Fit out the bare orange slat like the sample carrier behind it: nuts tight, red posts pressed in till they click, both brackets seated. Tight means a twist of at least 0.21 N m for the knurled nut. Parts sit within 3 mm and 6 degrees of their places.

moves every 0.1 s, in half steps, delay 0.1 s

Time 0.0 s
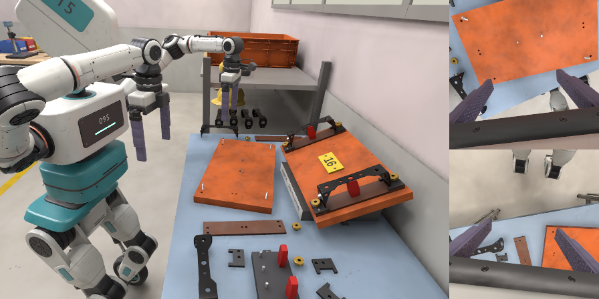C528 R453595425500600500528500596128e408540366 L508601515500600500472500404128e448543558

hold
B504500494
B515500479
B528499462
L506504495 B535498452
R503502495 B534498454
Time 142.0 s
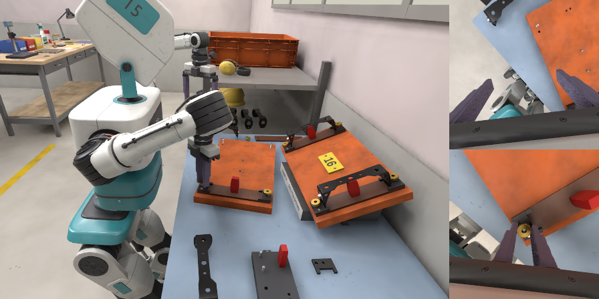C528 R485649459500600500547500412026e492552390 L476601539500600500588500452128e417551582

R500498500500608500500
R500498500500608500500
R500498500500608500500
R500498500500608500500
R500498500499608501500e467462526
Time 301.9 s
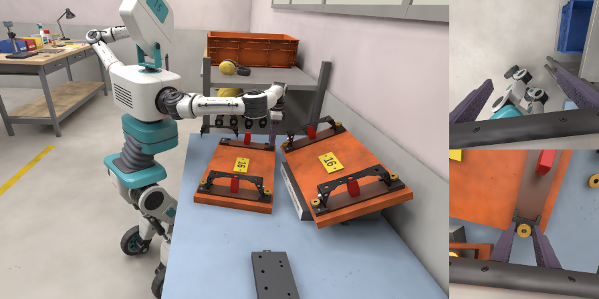C528 R563648546500600500488500599035e529578478 L402601648500600500598500521128e329550642

R500502500500392500500e500500500
R500502500499398501465
R500500500500438500500
R500502500500488500500
R500502500500544500500
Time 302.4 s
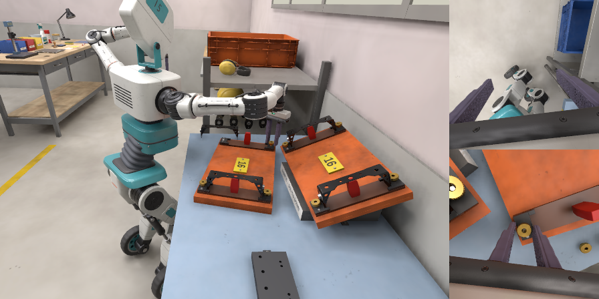C528 R563649546500600500421500562029e529579478 L402601648500600500598500521128e329550642

R500500500500588500500
R500500500500606500500e500492503
R500500500500608500500
R500500500500608500500
R500500500500608500500
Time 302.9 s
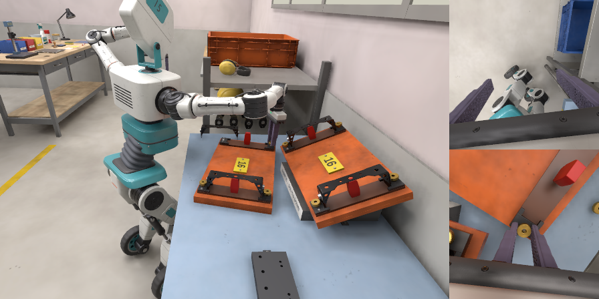C528 R563649546500600500494500600027e529578478 L402601648500600500598500521128e329551642

R500500500500608500500e500492503
R500500500500608500500
R500500500500610500500
R500500500500610500500
R500500500500608500500
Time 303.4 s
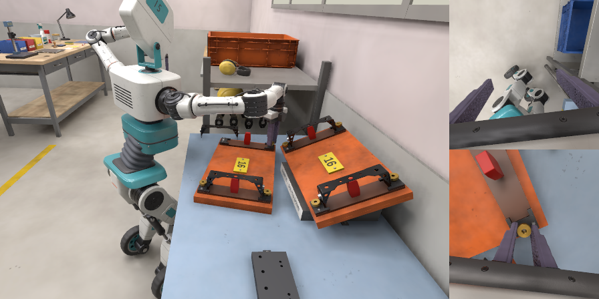C528 R563649546500600500583500556027e529577478 L402601648500600500598500521128e329551642

R500500500500608500500e500492503
R500500500500608500500
R500500500500608500500
R500500500500610500500
R500500500500610500500e500492503
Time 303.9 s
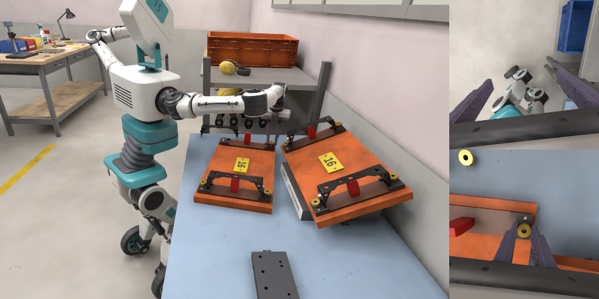C528 R563649546500600500591500458027e529577478 L402601648500600500598500521128e329550642

R500500500500608500500
R500500500500608500500
R500500500500608500500
R500500500500608500500e499492501
R500500500500608500500
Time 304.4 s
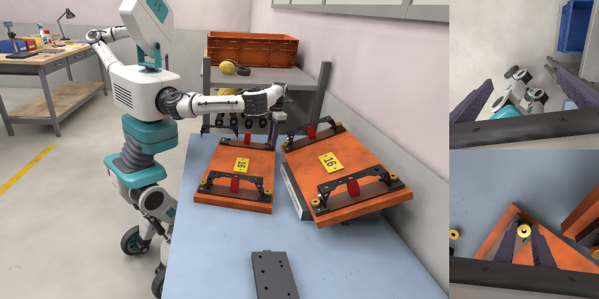C528 R563649546500600500510500401027e529575479 L402601648500600500598500521128e329550642

R500500500500610500500
R500500500500610500500
R500500500500608500500
R500498500500608500500e499492501
R500498500500608500500
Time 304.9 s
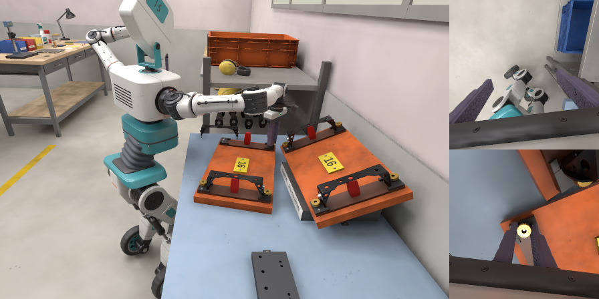C528 R563649546500600500420500441027e529574479 L402601648500600500598500521128e329551642

R500498500500608500500
R500498500500602500510e500492503
R500498500500564500508
R500498500500524500500
hold
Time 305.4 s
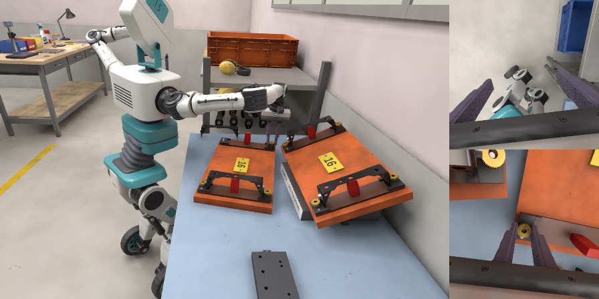C528 R563649546500600500401500516027e528573479 L402601648500600500598500521128e329550642

hold
hold
hold
hold
hold
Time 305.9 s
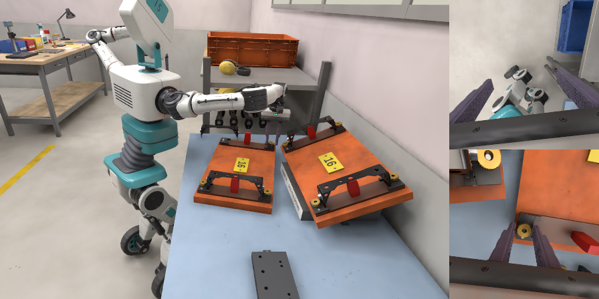C528 R563649546500600500401500517035e528573479 L402601648500600500598500521128e329550642

hold
R500502500500454500500
R500502500500408500500
R499500499499392501500
R500498500500392500500e500500500
R500500500500392500500
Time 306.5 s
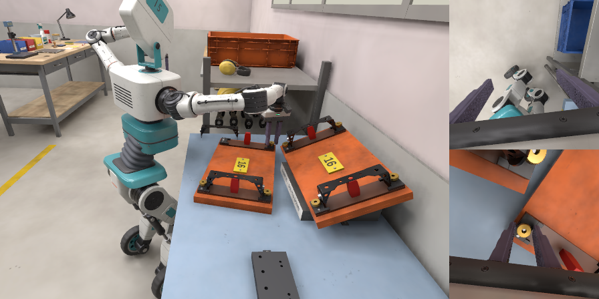C528 R563649545500600500411500454035e529574479 L402601648500600500598500521128e329550642

R499500501500390500500
R500502500500390500500
R501500499500392500500e500502500
R500500500500392500500
R500500500501392501500
